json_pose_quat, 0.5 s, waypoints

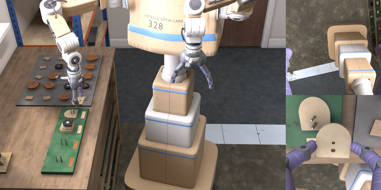R 344 -368 880, -1 0 -100, -98 -19 1, 48, tips 0 -33 146, 0 32 147. L 413 162 1123, 0 0 -100, 0 -100 0, 126, tips 0 75 146, 0 -74 147. Base. Camera 1635 372 2022, -75 -25 -61, -29 96 -3
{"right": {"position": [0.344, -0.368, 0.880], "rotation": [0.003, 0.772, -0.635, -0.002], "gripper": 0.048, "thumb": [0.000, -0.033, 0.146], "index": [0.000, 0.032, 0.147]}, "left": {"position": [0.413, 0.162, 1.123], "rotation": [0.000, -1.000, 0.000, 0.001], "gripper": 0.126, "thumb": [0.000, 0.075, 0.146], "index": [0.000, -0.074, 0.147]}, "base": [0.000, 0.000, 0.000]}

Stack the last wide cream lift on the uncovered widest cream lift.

{"right": {"position": [0.377, -0.355, 0.881], "rotation": [0.000, 0.789, -0.614, 0.000], "gripper": 0.034, "thumb": [0.000, -0.026, 0.145], "index": [0.000, 0.024, 0.145]}, "left": {"position": [0.412, 0.161, 1.123]}}
